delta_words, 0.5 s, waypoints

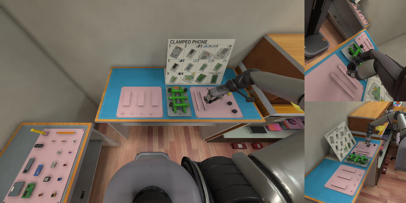R 329 498 303, 0 100 3, -100 0 -5, 18, tips 13 23 104, 21 54 105, 5 53 105, -9 36 47. Base. Head 0 59. Camera 602, 0 86 52, 100 0 0

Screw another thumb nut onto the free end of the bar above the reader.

R left 101 down 16 away 9 tipaway 1 ccw 16 close 15t501514496i498495499m500494498r500500500 B500500500
